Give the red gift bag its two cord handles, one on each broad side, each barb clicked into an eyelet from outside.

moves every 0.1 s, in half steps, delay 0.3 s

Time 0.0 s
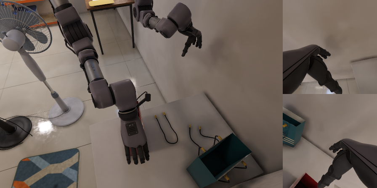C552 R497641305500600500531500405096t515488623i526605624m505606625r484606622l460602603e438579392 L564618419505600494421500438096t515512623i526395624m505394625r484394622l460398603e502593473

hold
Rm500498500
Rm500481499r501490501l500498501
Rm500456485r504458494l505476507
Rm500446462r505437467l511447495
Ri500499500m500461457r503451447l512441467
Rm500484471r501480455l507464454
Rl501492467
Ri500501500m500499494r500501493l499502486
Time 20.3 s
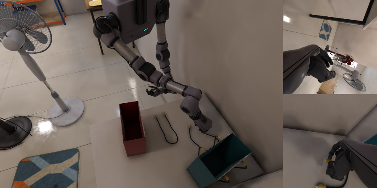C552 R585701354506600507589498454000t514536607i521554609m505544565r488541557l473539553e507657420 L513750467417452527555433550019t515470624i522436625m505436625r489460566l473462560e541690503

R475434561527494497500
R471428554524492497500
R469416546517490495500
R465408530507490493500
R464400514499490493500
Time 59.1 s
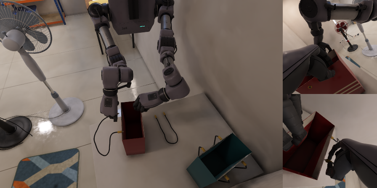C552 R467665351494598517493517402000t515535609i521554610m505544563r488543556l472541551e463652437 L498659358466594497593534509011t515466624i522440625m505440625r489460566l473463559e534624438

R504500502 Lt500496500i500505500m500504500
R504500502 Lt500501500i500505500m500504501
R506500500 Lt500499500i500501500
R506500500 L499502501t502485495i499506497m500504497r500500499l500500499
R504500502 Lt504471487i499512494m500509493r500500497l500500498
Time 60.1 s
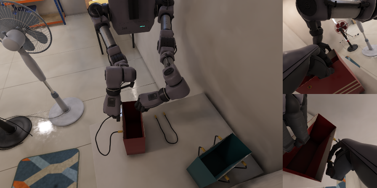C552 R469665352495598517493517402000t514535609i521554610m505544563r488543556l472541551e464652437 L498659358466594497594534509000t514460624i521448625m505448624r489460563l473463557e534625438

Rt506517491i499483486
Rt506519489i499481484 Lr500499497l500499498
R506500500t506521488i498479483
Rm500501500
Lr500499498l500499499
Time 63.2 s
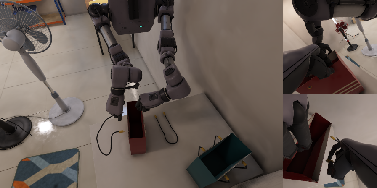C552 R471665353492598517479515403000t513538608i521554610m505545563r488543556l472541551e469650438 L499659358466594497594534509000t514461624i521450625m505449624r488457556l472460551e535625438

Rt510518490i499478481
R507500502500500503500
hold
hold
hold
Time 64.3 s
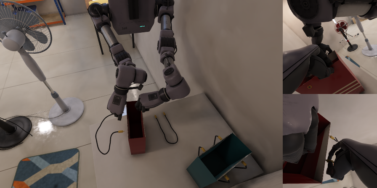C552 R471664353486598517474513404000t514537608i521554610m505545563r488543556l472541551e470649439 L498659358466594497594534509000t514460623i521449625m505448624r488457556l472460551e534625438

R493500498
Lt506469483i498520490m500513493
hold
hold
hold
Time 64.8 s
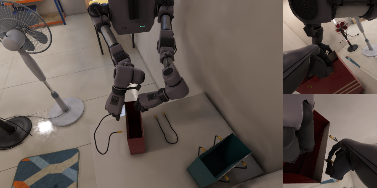C552 R469664353486598517474513404000t516537609i521553610m505545563r488543556l472541551e469650439 L497659358466594497593534509000t515458623i521447625m505446624r488457556l472460551e534625438

hold
hold
Rt504511495i499487490 Lt503482492i499512495m500508496
Rt500501499i500499499 Lt500498500i500501500m500501500
Rt500499500i500501500 Lt500501500i500499500m500499500
hold
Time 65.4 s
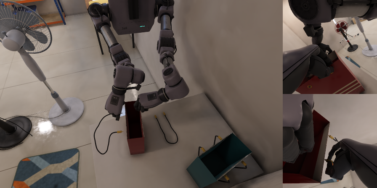C552 R469664353486598517474513404000t516536609i521553610m505545563r488543556l472541551e469650439 L497659358466594497593535509000t515458623i521446625m505446624r488457556l472460551e534625438

Rt500499500i500501500 Lt500500499i500500499m500500499
Lt500500499i500500499m500500499
Rt500495500i500504499 Lt500504500i500496500m500496500
Rt500493500i501508499m500499505r500498504l500498504 Lt500509501i501490500m500491500r500502504l500501504
Rm500498507r500497506l501497505 Lt501511501i501490500m500490501r500501505
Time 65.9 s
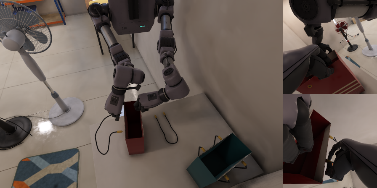C552 R469664353486598517474512404001t516534609i522555611m505545563r488543556l472541551e469650439 L498660358466594497593534509001t514461623i521444625m505444625r488457556l472460551e534625438

Rt500498500m500498508r500497507l501498506 Lt501507501i501494500m500495501r500501505l500501505
Rt500501500m500500506r500499505l500499505 Lr500501505l500501504
Rr500500504 Lt500501500r500501505l500501504
R500488500 L500492500
R500464500m500500501 L500478500
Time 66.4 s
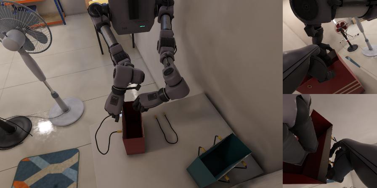C552 R469664353486598517474512404010t516528609i522563610m505543572r489540563l473538558e469650439 L498659358466594497593534509022t515471624i522434625m505435626r489459562l473462557e534625438

R500444500500496497500 L500466497
R499438501500488494500 L500460497
R494448503502480493500 L503460500
R494462505500476492500 L503460503
R494478505499478493500 L507464502501500499500
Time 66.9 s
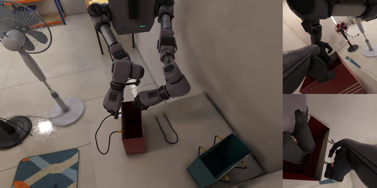C552 R469654353487598516478513403009t516529609i522563610m505544574r489540566l473538559e469646436 L498653357466594497593534509022t515472624i522434625m505435626r489459566l473462559e534622437

R496486504499480493500 L513472502503500497500
R497490503499484496500 L513480502
hold
hold
R500500500
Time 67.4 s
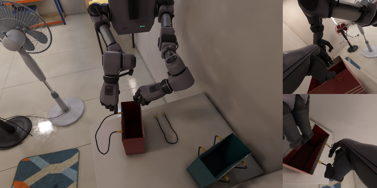C552 R467648354490599513498513401009t516529609i522563610m505544574r489540566l473538559e466645434 L500644358467594498594533509022t515472624i522434625m505435626r489459566l473462559e535619437

hold
L501500499t500501500i500499500
Lt500508502i501490502m500505496
Lt499522503i502476503m500519478
Lt500533500i503468500m500519463
Lt500530497i502474497m500511461
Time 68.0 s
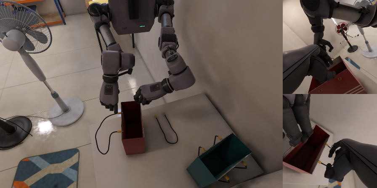C552 R467648354490599513498513401009t516529609i522563610m505544574r489540566l473538559e466645434 L500644358467594498594533509023t515473624i522433625m505435625r489459566l473462559e535618437

Lt501519496m500504476
Lm500502491
Lt500503499m500501494
hold
Ri500501502m500500501 Li500498499
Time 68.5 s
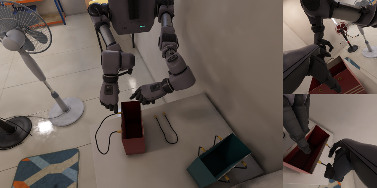C552 R467648354490599513498513401009t516529609i522563610m505544574r489540566l473538559e466645434 L500644358467594498594533509070t515512623i526397625m505457579r489459566l473462559e535618437

Rt499494507i501508509m500500510
Rt499480515i502524516m500511532
Rt500467514i503533512m500540546
Rt501468506i502527504m500553537
Ri502517498m500542517
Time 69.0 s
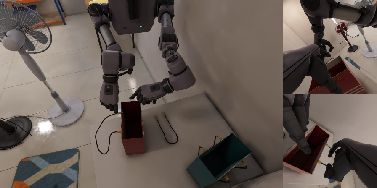C552 R467648354490599513498513401016t515525614i523570617m505543582r489540566l473538559e466645434 L500644358467594498594533509070t515512623i525399626m505457574r489459566l473462559e535618437

Rt500491498m500525502
Rt500496499m500513499
hold
hold
R500494503500490497500t500508501i499493501m500496500 L513494502502498496500t500492502i500501500
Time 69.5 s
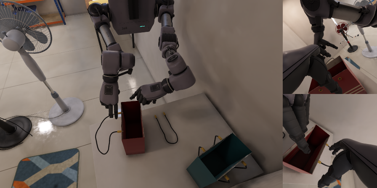C552 R467648354490599513498513401096t515489623i526605624m505601626r489540566l473538559e466645434 L500644358467594498594533509070t515512623i525399626m505457574r489459566l473462559e535618437

R498488504497480494500t500511501i499490501m500492500 L527488502503494494500t500489502i500504500
R501484504495472494500t500511501i499489501m500489500 L535486503503494494500t500487501i500506499
R504482504493468493500t500509500i499490500m500489500 L535488505503494494500t500489497i500505499
R511480500496464490500t500510500i499490500m500489500 L532488505504494496500t500490493i500504498
R520482495500464492500t500511500i499490500m500490500 L525490504504496496500t500491489i500505496
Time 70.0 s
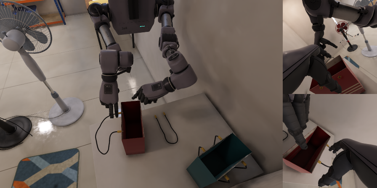C552 R467646354492599510508511401086t515497624i525597625m505600625r489540566l473538559e464646434 L504643358469595498594531512058t515503625i525405627m505457574r489459566l473462559e537620437

R532488487504470496500t500511500i499490500m500490500 L516494502503498497500t500491487i500507492
R540496481508476500500t500511500i499489500m500489500 Lt500491491i500509489
R539504483508480506500t500510500i499489500m500489500 Lt500490495i500509488
R532510487507484510500t500510500i499489500m500489500 Lt500490498i499509492
R524512491504486513500t500509500i499490500m500489500 Lt500494499i499509496
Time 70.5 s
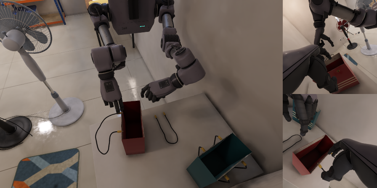C552 R474642352494599509541511409050t515515624i523578626m505581625r489540566l473538559e462641430 L511640359473596500595527517032t515485610i524418618m505457574r489459566l473462559e539620437

R519512494501488513500t500509500i499494500m500495500 Lt500497500i499510499
Rt500503500i500496500m500495500 Li500505499
R504502499500498503500t500504500m500496500 Li500505500
Rt500507498i500495499m500496499
Rt500501500i500499500m500499500 Lt500498500
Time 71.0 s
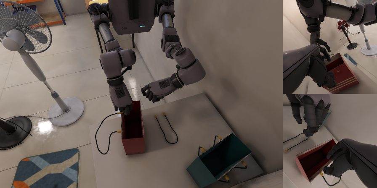C552 R480645350483598512550519415023t515528625i522565626m505567625r489540566l473538559e466635429 L511640359473596500595527517016t516475608i523432610m505457574r489459566l473462559e539620437

Rt500499500i500501500 Lt500497500i500501500
Lt500499499i500503499 B500499500
Lt500494497i499508496m500500498r500500498l500500498 B501493501
R497500500 Lt500499500i500499500m500499500r500501500l500500501 B502481503
Li500497501m500500501l500500501 B502468506
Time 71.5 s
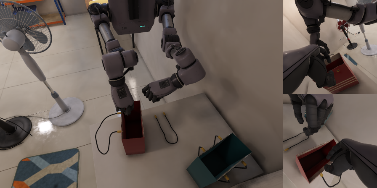C552 R480644350483598512550519415019t515530624i522563625m505564625r489540566l473538559e466635429 L511640359473596500595527517012t516473609i523435610m505457574r489459566l473462559e539620437

Lm500500501 B503457508
Li500499501r500500501 B504448509
B505442510
B506438511
B506436511
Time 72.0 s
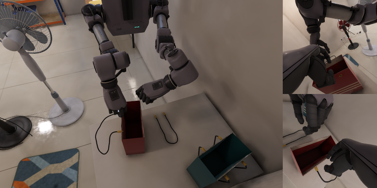C552 R468645346482598511551519416020t515529624i522564625m505564625r489540566l473538559e450635424 L499640356473596500594527518010t516472608i522436609m505457574r489460566l473462560e523620434

B506438510
B505443510
B504449509
B504457508
L501500501 B503467506
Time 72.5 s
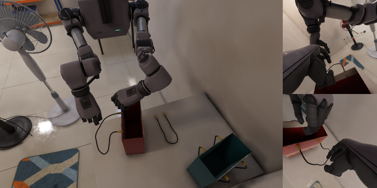C552 R442645336482598511555519418020t515529624i522564625m505564625r489540566l473538559e421635414 L473640347473596499594527522011t516472608i522436610m505457574r489460566l473462560e494620426

B502479504
hold
hold
hold
hold
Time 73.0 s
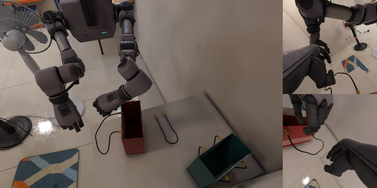C552 R429644330482598510557519420020t515529624i522564625m505564625r489540566l473538559e408635409 L459640342473596498593527524011t516472608i522436610m505457574r489460566l473462560e481620422

hold
hold
hold
R513498499497492497500 L530504505503494497500
R524496497496482496500 L558508512506490497500
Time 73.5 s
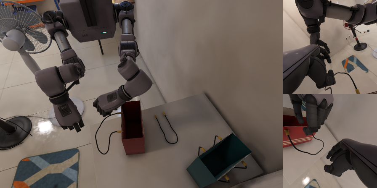C552 R430644330482598510557519420020t515529624i522564625m505564625r489540566l473538559e409635409 L459640343473596498593527524011t516472608i522436610m505457574r489460566l473462560e482620422

R537494495496474493500 L584514517507486499500
R543494496495470491500 L596516520507484499500
R545492496493468490500 L603522524503486500500
R547492497492466488500 L605526527499488501500
R550492500491466487500 L607532532494488503500
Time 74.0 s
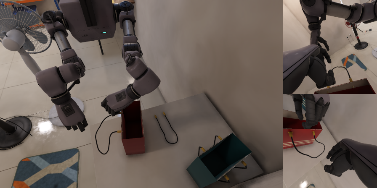C552 R436644329484599505569514429020t515529624i522564625m505564625r489540566l473538559e410633409 L473642345474597500591524533011t516472608i522436610m505457574r489460566l473462560e490626425

R550492500491466487500 L604536534493490504500
R550492500491466487500 L596548538490492504500
R550492500492466486500 L586558539489492500500
R547492503492468486500 L571574540495492494500
R544490503489470486500 L554584540502492490500
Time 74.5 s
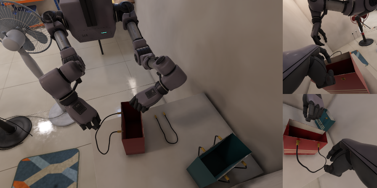C552 R451641328497600493590500456020t515529624i522564625m505564625r489540566l473538559e411630408 L504652354472596491586529542011t516472608i522436610m505457574r489460566l473462560e508640434

R544492503489468483500 L540594539509492486500
R542492504491470484500 L527594535515492483500
R539492504491472484500 L516596532518492481500
R535494505491474484500 L509592527516492482500
R530496505493478484500 L506588524515494486500
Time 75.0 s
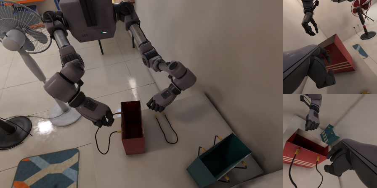C552 R463639329512598486597486483020t515529624i522564625m505564625r489540566l473538559e410626407 L518673364481598491585521549011t516472608i522436610m505457574r489460566l473462560e513654446

R523496504495482486500 L502578520510496490500
R521496502493484487500 L500572511507498493500
R517496503495486489500 L498562507
R513498502497490491500 L500546503
R510498502499492493500 L500536503
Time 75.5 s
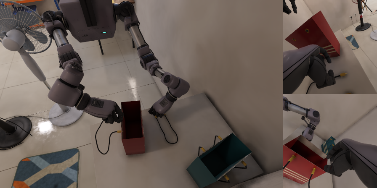C552 R472637330528594483596472506020t515529624i522564625m505564625r489540566l473538559e409623405 L521697371494600503583503555011t516472608i522436610m505457574r489460566l473462560e509663450

R506500500499496496500 L500520500
hold
R500500500 L500500500
hold
hold
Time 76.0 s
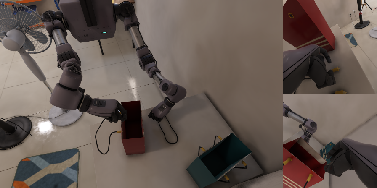C552 R475637330535592483593467513020t515529624i522564625m505564625r489540566l473538559e409621405 L521706372494600504584502555011t516472608i522436610m505457574r489460566l473462560e508664451

L500504500
L500508500499498499500
L500512500
L500512500
L500510500501498499500
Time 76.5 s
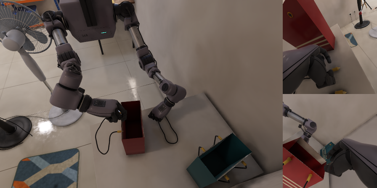C552 R475637330535592483593467513020t515529624i522564625m505564625r489540566l473538559e409621405 L521707372495600504583502555011t516472608i522436610m505457574r489460566l473462560e508665451

L500510500
L500512500
L500510500
L500508500
L500508500
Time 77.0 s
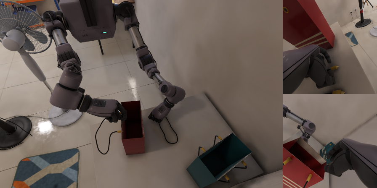C552 R475637330535592483593467513020t515529624i522564625m505564625r489540566l473538559e409621405 L521711372496600504583501556011t516472608i522436610m505457574r489460566l473462560e507665451

L500510500
L500508500
L500506500
L500506500
L500508500
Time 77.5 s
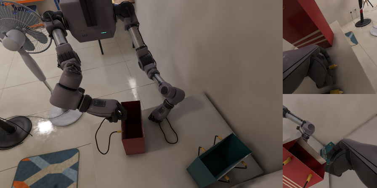C552 R475637330535592483593467513020t515529624i522564625m505564625r489540566l473538559e409621405 L521713372496600504583501556011t516472608i522436610m505457574r489460566l473462560e507665451

L500500500
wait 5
Lt500498501i500501500
L500498500t500495500i500505500
hold
Li500505500
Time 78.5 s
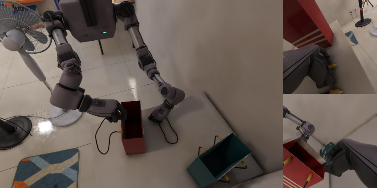C552 R475637330535592483593467513020t515529624i522564625m505564625r489540566l473538559e409621405 L521713372496600504583501556010t516471608i522436610m505457574r489460566l473462560e507665451

Lt500498500i500505500
Lt500498500i500505500
Lt500497500i500505500
Lt500501500i500501500
Lt501496498i500505497m500500499r500500499l500500499
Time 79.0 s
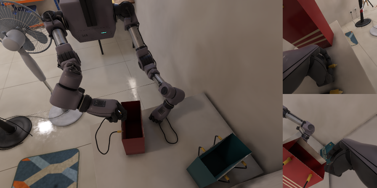C552 R475637330535592483593467513020t515529624i522564625m505564625r489540566l473538559e409621405 L521713372496600504583501556000t516466608i522444610m505457574r489460566l473462560e507665451

Lt501491495i499509493m500500497r500500497l500500497
Lt501487494i499512492
Lt502488494i499510493m500500497r500500497l500500498
Lt502488495i499512493m500500497r500500497l500500498
Lt503488495m500500497r500500497l500500498
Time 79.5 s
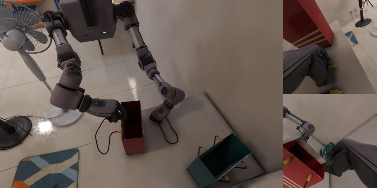C552 R475637330535592483593467513020t515529624i522564625m505564625r489540566l473538559e409621405 L521713372496600504583501556000t515464607i521446609m505457571r489460563l473462557e507665451

R500502500 L500496500m500500497r500500497l500500498
R501518501 L501470499500498500500m500500497r500499497l500500498
R501534501 L507442496500496500500
R503540503 L520430489502486496500m500500497r500499498l500499498
R503540503500502500500 L532426481503474492500
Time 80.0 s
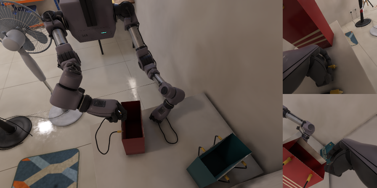C552 R475640330535592483593467513020t515529624i522564625m505564625r489540566l473538559e409623405 L521708372496600504582501557000t514464608i521447609m505456567r489460559l473462554e507665451

R501536501 L542438474502466490500
R500530500 L549452473502462490500m500499498r500499499l500499499
R500524500 L550460472502458490500
R500522500 L548462469499456490500
L542464469498456489500
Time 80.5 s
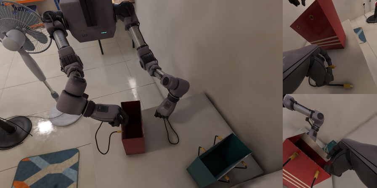C552 R475649331535592483593467512020t515529624i522564625m505564625r489540566l473538559e409629407 L532692366502600505563495578000t514464608i521447610m505456563r488458557l472461552e510661449

L539466469496456490500
R500500500 L532466464495456491500
L524468461495458491500
L511466456495458491500
L497466453495458491500
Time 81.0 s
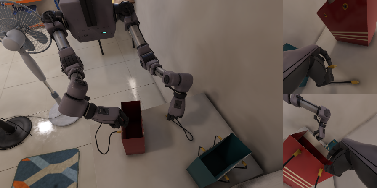C552 R475651331535592482593467512020t515529624i522564625m505564625r489540566l473538559e409630407 L542683358507600505529493595000t514464608i521447610m505455563r488458556l472460552e509656444

L479464448493460493500
L463466447492464494500
L452468446493466496500
L448468450494468500500
L452470457494470505500
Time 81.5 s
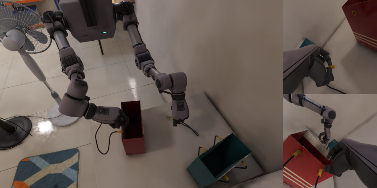C552 R475651331535592482593467512020t515529624i522564625m505564625r489540566l473538559e409630407 L540674345511599503491498600000t514464608i521447610m505455563r488458556l472460552e500649436

L460476466496474507500
L472484476497480508500
L482486481495482510500
L491490487497484508500
L496494493498488507500
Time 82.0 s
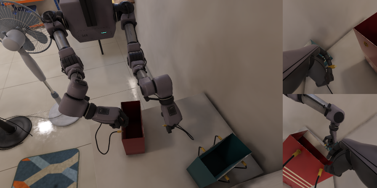C552 R475651331535592482593467512020t515529624i522564625m505564625r489540566l473538559e409630407 L528667334506600501466501594000t514464608i521447610m505455563r488458556l472460552e490641429

L499498499t504488494r500499499l500499499
L500498500
hold
hold
R499510501 L482500498500502503500
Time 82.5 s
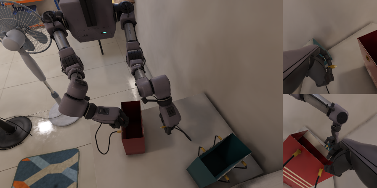C552 R475651331535592482593467512020t515529624i522564625m505564625r489540566l473538559e409630407 L527665333501600500458500591000t515464608i521447610m505455563r488457556l472460551e489638428

R499520501 L463502496500502506500
R499526501 L452502496500502506500
R499528501 L449502496500502506500
R500524500 L456502494
R500518500 L466502496
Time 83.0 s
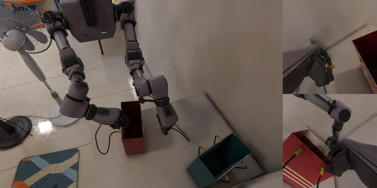C552 R475655331535592482593467512020t515529624i522564625m505564625r489540566l473538559e409632408 L519665332497600500459499591000t515464608i521447610m505455563r488457555l472460551e486639428

R500512500 L479500498
R500508500 L489500500
Rt499500500 L494500500
hold
hold
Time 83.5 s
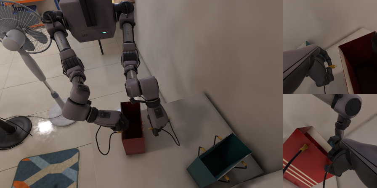C552 R475659331535592482593467512019t516530624i522564625m505564625r489540566l473538559e408634408 L512666331496600500459499591000t515464608i521447610m505455563r488457555l472460551e482640428

hold
Ri500499500m500499500 L492498500
Rt500504500i500495500m500495500 L482498498
L480500497t505488494i499513491
R500502500t500504500i499494500m500495500 L484500498
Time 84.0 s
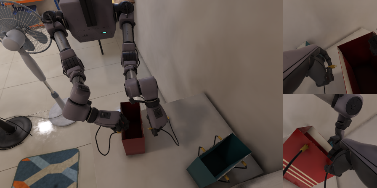C552 R475659331535592482593467512019t515530624i522564625m505564625r489540566l473538559e408634408 L511666331496600500459499591000t515464608i521447610m505455563r488457555l472460551e481640428

R501502499t500503500i499494500m500495500 L489500500
Rt500503500i499494500m500495500 L492500500
Rt500503501i499494500m500495500 L494500500
Rt500504501m500495500 L496500498
R500502500t500503500 L497500500
